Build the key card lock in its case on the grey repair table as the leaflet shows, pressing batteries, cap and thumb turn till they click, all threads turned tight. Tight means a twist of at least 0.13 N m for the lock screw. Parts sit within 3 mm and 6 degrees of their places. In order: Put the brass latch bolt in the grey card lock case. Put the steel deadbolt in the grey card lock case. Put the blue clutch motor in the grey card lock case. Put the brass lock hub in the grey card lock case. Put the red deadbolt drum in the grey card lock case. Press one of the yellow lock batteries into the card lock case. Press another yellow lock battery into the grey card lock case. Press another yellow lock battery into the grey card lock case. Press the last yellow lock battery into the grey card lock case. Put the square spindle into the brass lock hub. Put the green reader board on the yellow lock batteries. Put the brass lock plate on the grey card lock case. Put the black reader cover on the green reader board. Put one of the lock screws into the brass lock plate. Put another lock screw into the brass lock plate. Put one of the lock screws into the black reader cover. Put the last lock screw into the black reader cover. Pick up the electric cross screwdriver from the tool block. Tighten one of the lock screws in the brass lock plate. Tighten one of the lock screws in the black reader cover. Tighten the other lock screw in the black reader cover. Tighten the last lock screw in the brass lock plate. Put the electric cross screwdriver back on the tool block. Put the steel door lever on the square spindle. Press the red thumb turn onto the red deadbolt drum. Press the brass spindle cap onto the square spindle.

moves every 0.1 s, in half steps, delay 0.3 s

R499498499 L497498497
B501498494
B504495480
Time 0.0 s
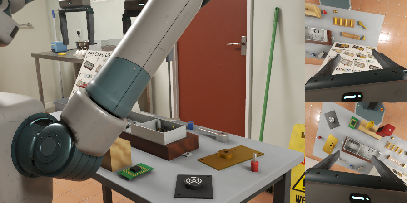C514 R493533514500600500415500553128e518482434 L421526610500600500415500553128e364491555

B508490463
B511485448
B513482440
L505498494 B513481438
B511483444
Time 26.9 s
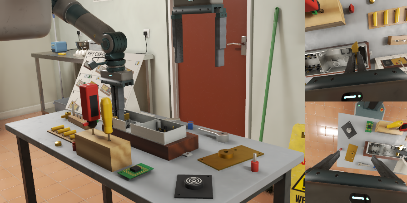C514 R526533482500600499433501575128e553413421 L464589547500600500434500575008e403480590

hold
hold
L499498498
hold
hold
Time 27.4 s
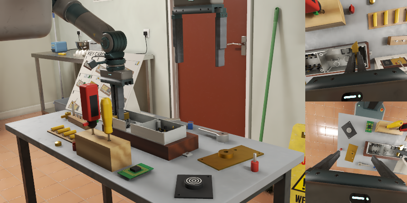C514 R526533482500600500433501575128e553413421 L464588547500600500434500575008e403479590

hold
L496498498
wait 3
L499502498
L499508498
hold
hold
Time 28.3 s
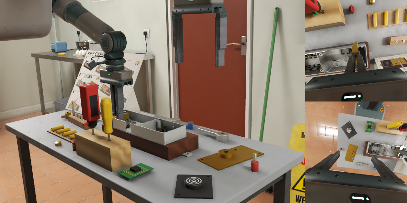C514 R526533482500600500433501575128e553413421 L463589547500600500434500575008e403479590

hold
hold
L499502498
L499506498
L499506498
hold
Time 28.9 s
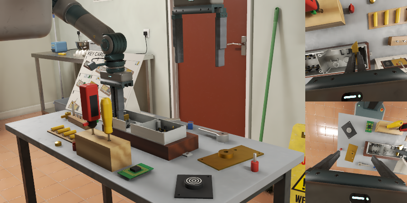C514 R526533482500600500433501575128e553413421 L463590547500600500434500575008e403480590

hold
L497500497502500499510
L497500497502500499506
hold
L499500498
L499496498
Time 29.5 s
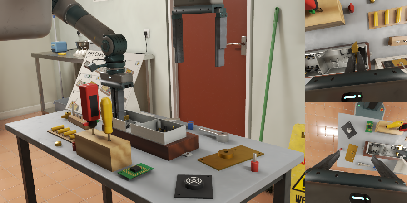C514 R526533482500600500433501575128e553413421 L463591547500600500434500575018e403481590

L499474498
L501452502500496500500
L515438509500478500500
L530438517500456500500
L551452528500428500500e520480499
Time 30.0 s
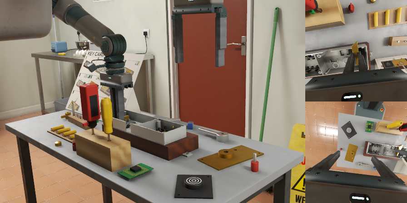C514 R526533482500600500433501575128e553413421 L463589547500600501434500575014e403479590

L567468538500404500526
L577484543500390500500
L578494544500384500500
L577502543499382498500
L576506541500380497500
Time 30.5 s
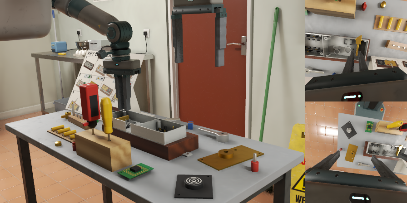C514 R526533482500600500433501575128e553413421 L474580553500600501406500534040e406476590

L571510542502380499500e543526480
L570514541502380499500e551526476
L570518541502382499500e549524475
L572520539502382499500
L573524541502382499500
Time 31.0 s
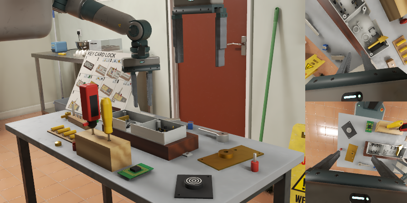C514 R526533482500600500433501575128e553413421 L489581563499600500412499453040e414481586

L574530543502382499500
L571540542503388497500
L566546539503400497500
L547548526503432497500
L530540517502462499500
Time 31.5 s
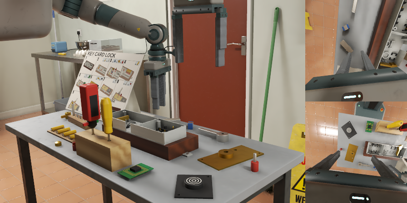C514 R526533482500600500433501575128e553413421 L502586570499600499467499405040e425488580

L512526508
hold
hold
hold
hold
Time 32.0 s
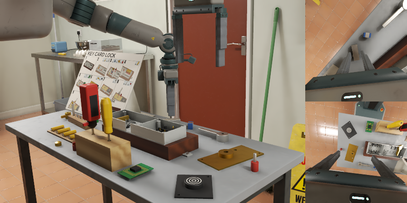C514 R526533482500600500433500575128e553413421 L511594575499600500505500400040e432494574

L500516500
L501532502
L500544500
L500540500
L500528500
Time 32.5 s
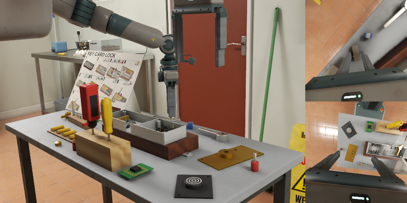C514 R526533482500600500433500575128e553413421 L511597575499600500505500400040e433495573

hold
L497504500
hold
hold
hold
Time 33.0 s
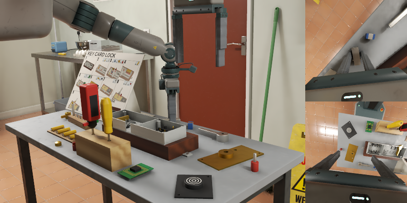C514 R526533482500600500433500575128e553413421 L511603576499600500505500400040e434498570

hold
L497496500
hold
hold
L499496498502500499478
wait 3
L497492500
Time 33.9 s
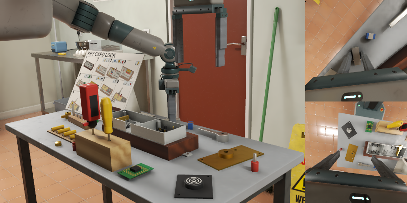C514 R526533482500600500433500575128e553413421 L511602576500600501505501400026e434498571

L496480498
L492454491500494500500
L485424479500486500500
L468404459500476500500
L452400436499468498500
L436410413497462500500
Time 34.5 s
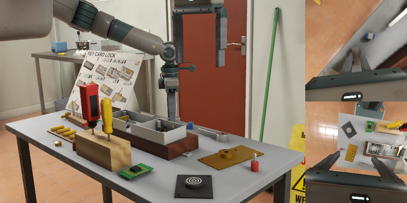C514 R526534482500600500433500575128e553413421 L511599575500600501507501400026e432495573

L427426399498456501500
L421442389497454503500e461480525
L419452386498452501500e468486518
L418464381498452501500
L415476381498452501500
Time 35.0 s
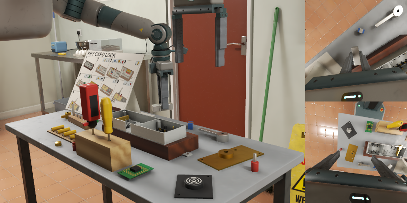C514 R526533482500600500433500575128e553413421 L499581559501600501534501406026e421487582

L416488383498456501500
L422500390498462501500
L436512410498474501500
L455520436498484501500
L474520465
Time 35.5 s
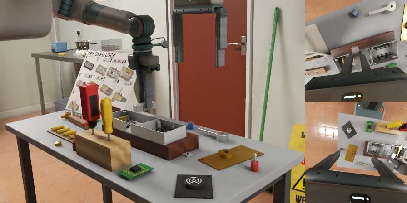C514 R526533482500600500433500575128e553413421 L485576538501600501559500419026e416489583

L488512482
hold
hold
hold
L497502500
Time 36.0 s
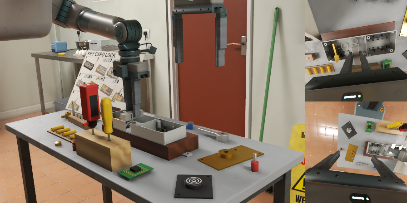C514 R526533482500600500433500575128e553413421 L478580528500600500567500425026e415494582

L497508500
L497512500
L499512498
L499508498
hold
hold
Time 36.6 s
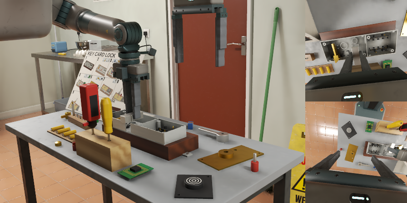C514 R526533482500600500433501575128e553413421 L477582528500600500567500425026e415495581

hold
L499510498e504500499
L499522498
L496526498
L493524495
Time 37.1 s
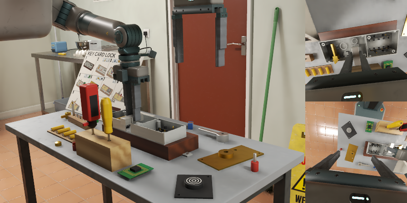C514 R526533482500600500433501575128e553413421 L478584528500600500567500425026e415496581

L495518497
L496516495
hold
hold
hold
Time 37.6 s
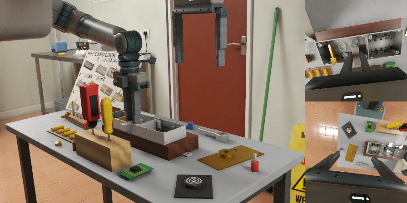C514 R526533482500600500433500575128e553413421 L477588527500600500567500425026e415498580

hold
hold
hold
L496502498
L496506498
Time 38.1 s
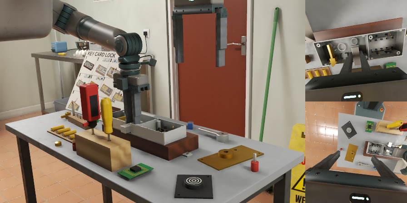C514 R526534482500600500433501575128e553413421 L477590527500600500567500425026e415499580

hold
hold
L497500497
hold
hold
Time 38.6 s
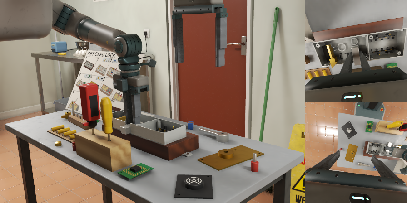C514 R526533482500600500433500575128e553413421 L477590527500600500566500425026e415499580

L497502497500500500510
L497502497500500500506
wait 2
L500492500
L497480500
L497464500
